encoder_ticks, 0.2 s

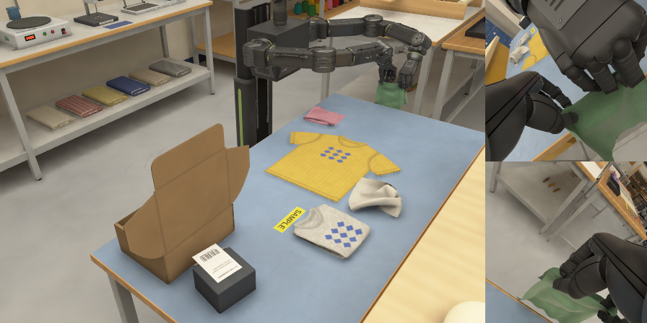R joints 94 -6 -95 65 111 -52 -25, 484 214 100, -1 0 -100, -1 100 0, 0, tips 13 28 105, 17 40 105, 4 41 105, -11 39 102, -23 40 92. L joints 93 45 -95 70 128 -74 -71, 575 214 101, 0 0 -100, 1 100 0, 0, tips 15 -34 104, 17 -47 105, 2 -40 106, -11 -38 102, -23 -40 92. Torso joints 613. Base. Camera 1201 -1581 882, -56 63 -55, 76 65 -4
3120,1979,965,2789,3310,1451,1764,0,13,28,105,17,40,105,4,41,105,-11,39,102,-23,40,92,3112,2557,970,2843,3500,1203,1244,0,15,-34,104,17,-47,105,2,-40,106,-11,-38,102,-23,-40,92,613,0,0,2048

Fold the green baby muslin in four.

3101,1980,955,2792,3297,1468,1763,0,15,50,97,16,28,99,4,37,102,-11,39,102,-23,40,92,3107,2556,942,2842,3512,1227,1225,0,15,-52,96,17,-39,102,4,-34,102,-11,-38,102,-23,-40,92,612,0,0,2048
